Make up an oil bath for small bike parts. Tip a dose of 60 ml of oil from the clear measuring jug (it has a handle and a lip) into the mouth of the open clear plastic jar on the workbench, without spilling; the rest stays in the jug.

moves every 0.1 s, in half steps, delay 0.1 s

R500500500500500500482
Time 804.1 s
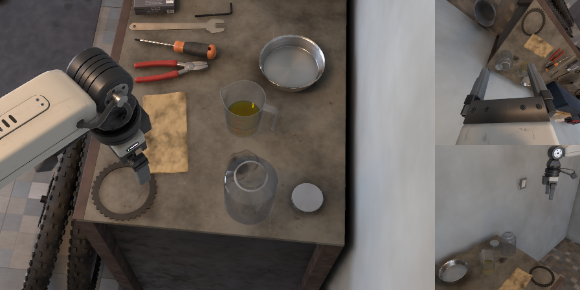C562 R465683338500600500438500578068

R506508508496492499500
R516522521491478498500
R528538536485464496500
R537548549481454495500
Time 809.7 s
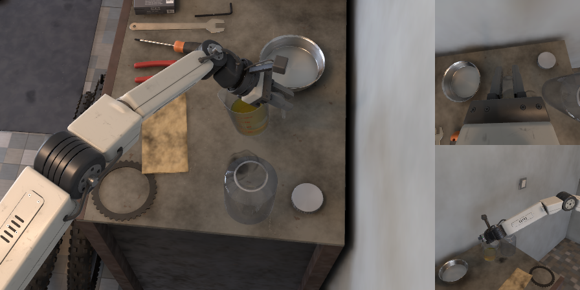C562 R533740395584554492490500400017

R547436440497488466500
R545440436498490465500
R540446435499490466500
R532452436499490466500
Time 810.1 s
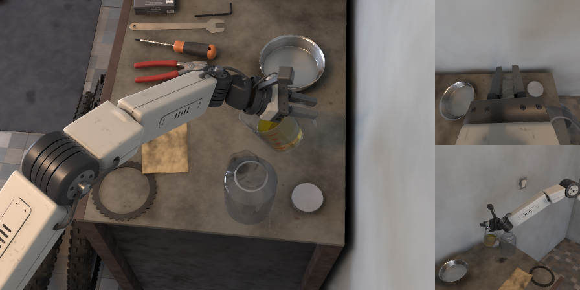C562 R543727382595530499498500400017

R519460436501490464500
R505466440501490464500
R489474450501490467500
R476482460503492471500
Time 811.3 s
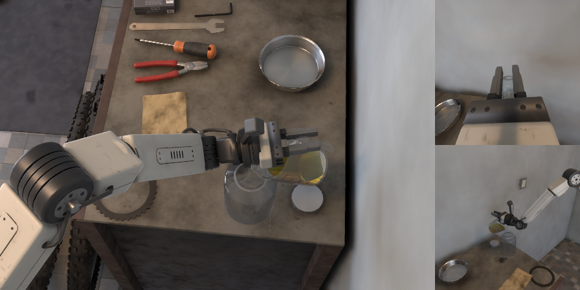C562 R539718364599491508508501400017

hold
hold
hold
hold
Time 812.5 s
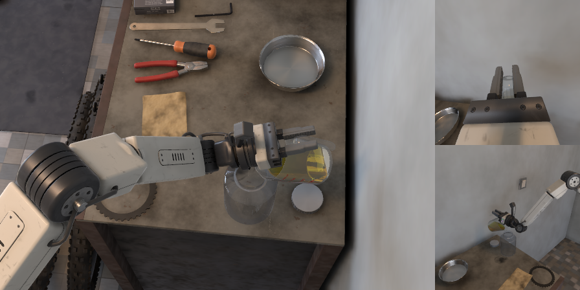C562 R537716364597476507507502400017

R491492498502500488500
R491494498500500490500
R490492500500500490500
R492494501500500490500
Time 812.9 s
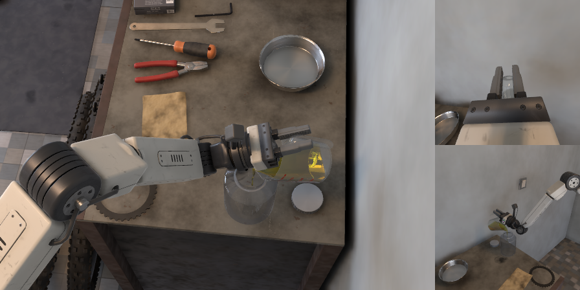C562 R535714363595468507508502400017

R494494501501500493500
R496494499501500493500
R494496498
R496498499501500496500
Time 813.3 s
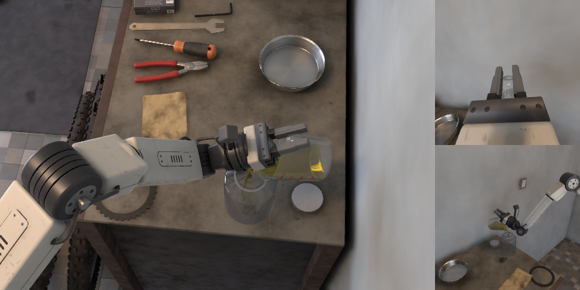C562 R533713363593463507508502400017

R497496500501500496500
R497498500
hold
hold
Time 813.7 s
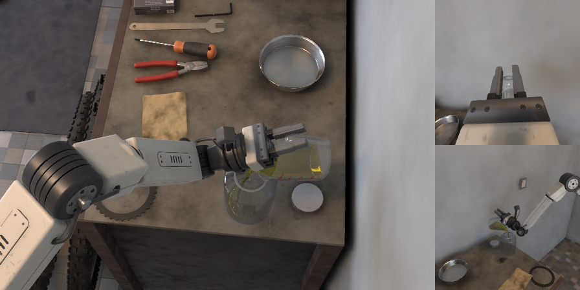C562 R533713363592462506508502400017

R500498500
hold
hold
hold
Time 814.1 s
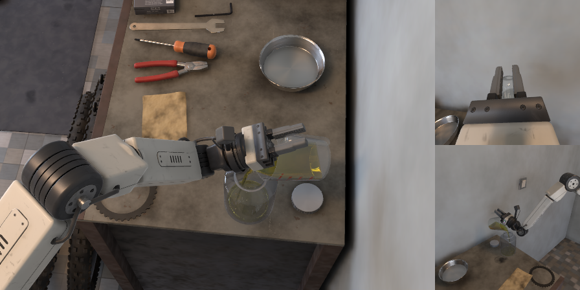C562 R533713363592462506508502400017

hold
hold
hold
hold
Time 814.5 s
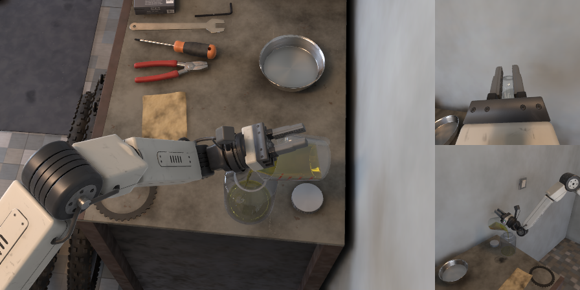C562 R533713363592462506508502400017

hold
hold
hold
hold
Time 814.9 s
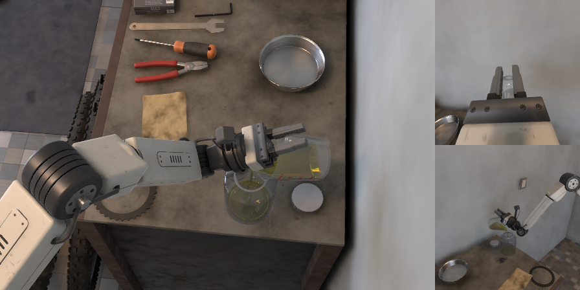C562 R533713363592462506508502400017

hold
hold
hold
hold
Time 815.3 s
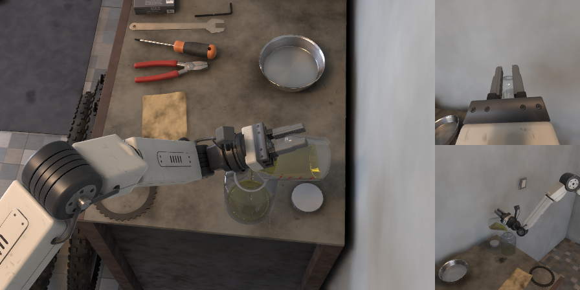C562 R533713363592462506508502400017

hold
hold
hold
hold
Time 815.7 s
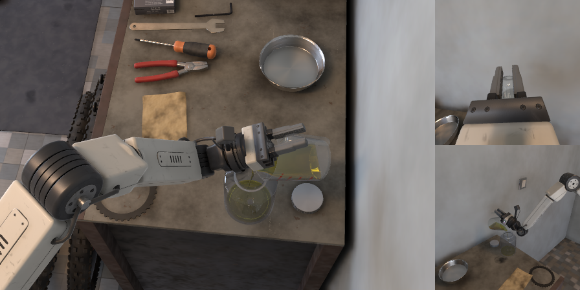C562 R533713363592462506508502400017

hold
hold
R503500500
R507504501501500506500
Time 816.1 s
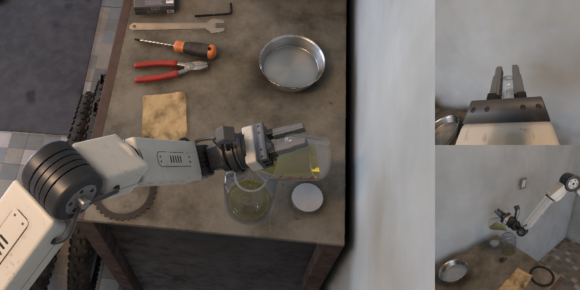C562 R533713363592462506508502400017

R519512502498500519500
R529518503496500530500
R533522501498500534500
R530520501496500533500
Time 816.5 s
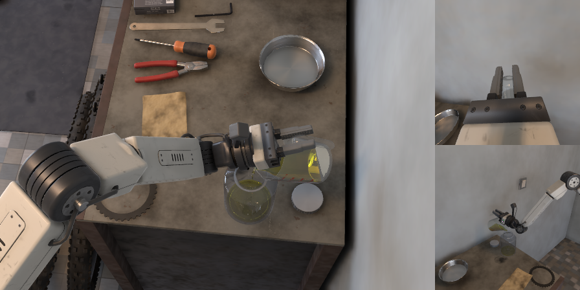C562 R538716363598480507507502400017

R519514502498500522500
R507506501500500510500
hold
R500498500
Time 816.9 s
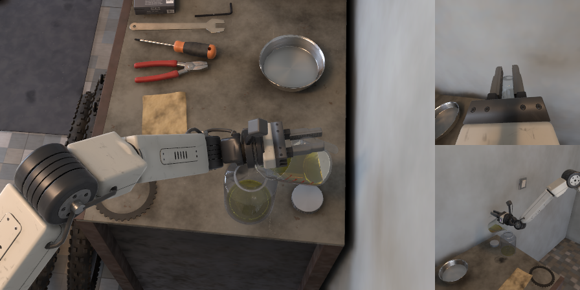C562 R541718364599490507507502400017

hold
hold
hold
hold
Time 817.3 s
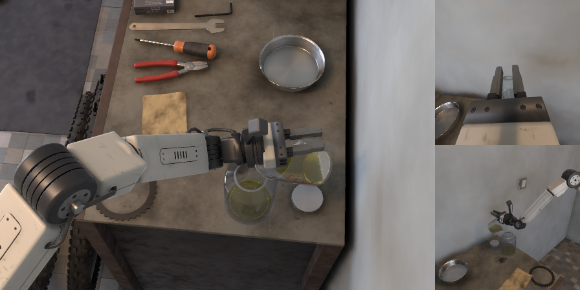C562 R541718364599490507507502400017

hold
hold
hold
hold
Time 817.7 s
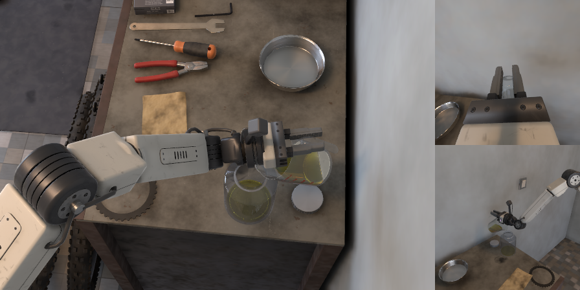C562 R541718364599490507507502400017

hold
hold
hold
R518504512498500512500
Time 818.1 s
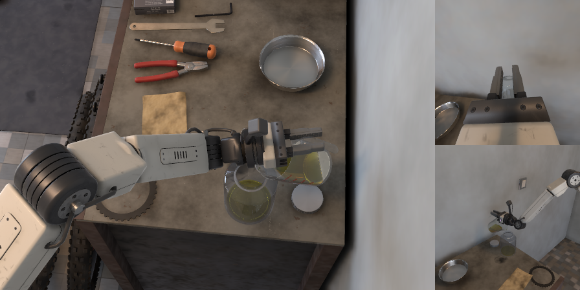C562 R541718364599490507507502400017

R536508529498502524500
R533514542497506532500
R519522552498508534500
R501530558499510536500
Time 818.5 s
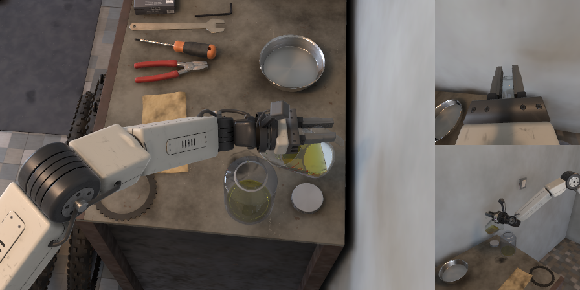C562 R547721372599511503503501400017

R486536564499510536500
R471544567499508536500
R462550565501508534500
R456556563502510535500
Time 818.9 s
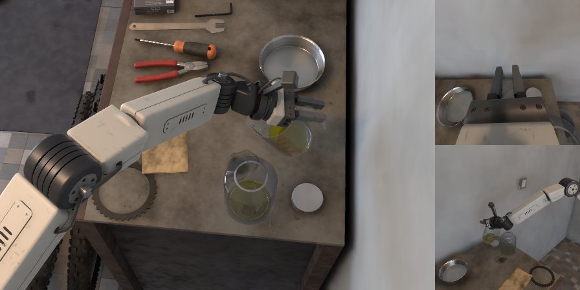C562 R542730386593536496496501400017

R453562560501510537500
R453566554502510535500
R458570545502510535500
R468570536503510534500
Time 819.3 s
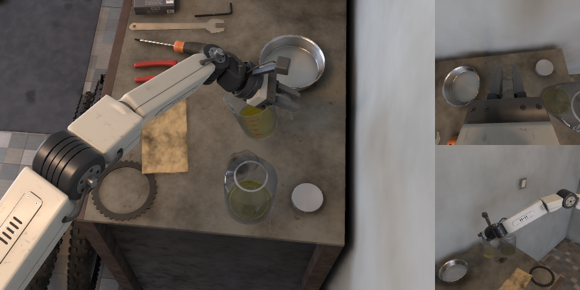C562 R532744398580560490488500401017

R478568526504508529500
R487566515502506520500
R495562506501502508500
R499550502
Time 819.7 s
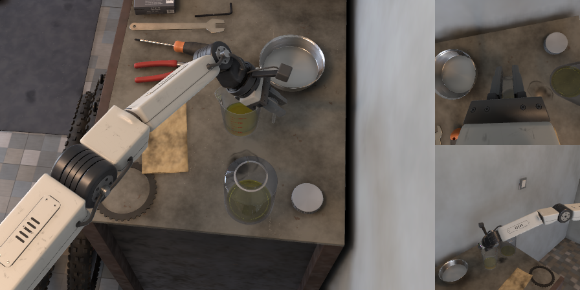C562 R529759402569571488484499401017

R500532500502500501500
R500516500
hold
hold
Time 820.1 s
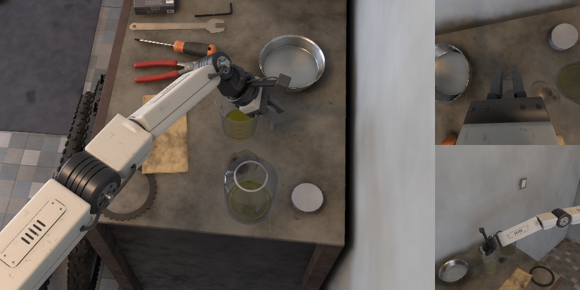C562 R529764401569571488484500401017

hold
hold
R500500500500500500540
hold
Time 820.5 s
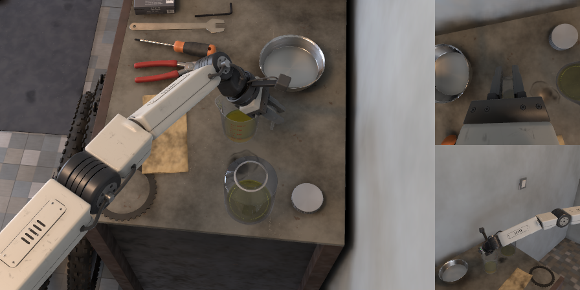C562 R529764401569571488484500401017

hold
hold
hold
hold
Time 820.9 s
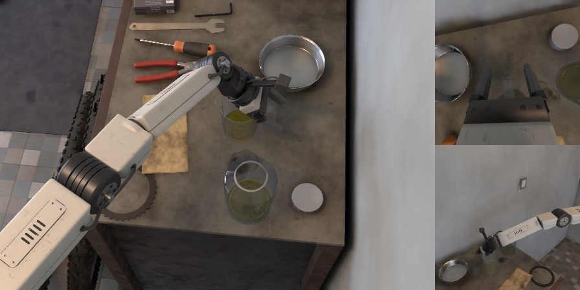C562 R529764401569571488484500401057

R493492502500500500512
R476474504
R458454507
R447436505
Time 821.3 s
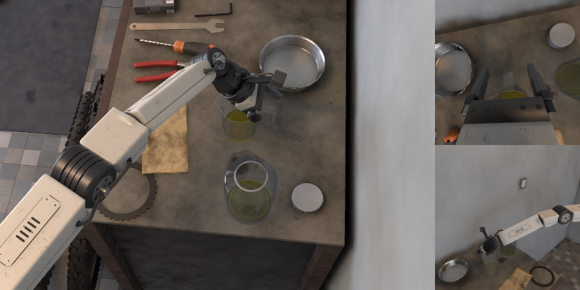C562 R524758402569571489484500401068

R445424504
R449420502
R456424500
R463436498
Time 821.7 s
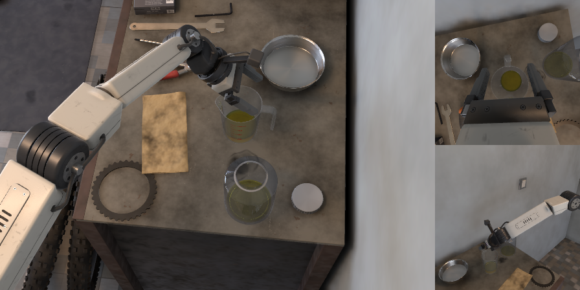C562 R513742403569571489484500401068

R472454500
R486478501
hold
hold
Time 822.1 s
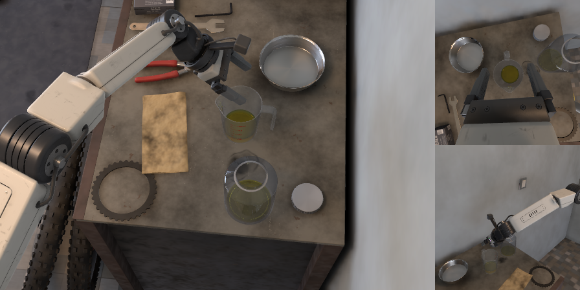C562 R509736403569571489484500401068

hold
hold
hold
hold
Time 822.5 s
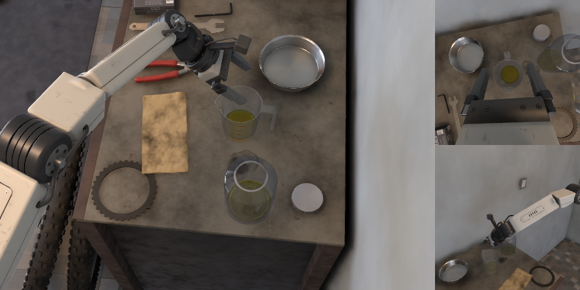C562 R510736403569571488484500401068

hold
hold
hold
hold
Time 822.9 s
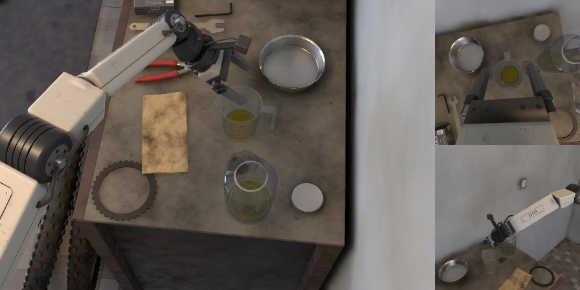C562 R510736403569571488484500401068

hold
hold
hold
hold
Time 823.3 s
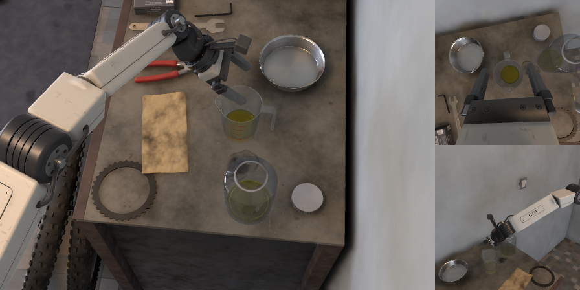C562 R510736403569571488484500401068

hold
hold
hold
hold
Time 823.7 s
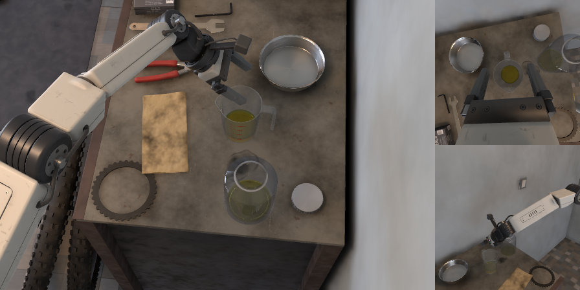C562 R510736403569571488484500401068

done
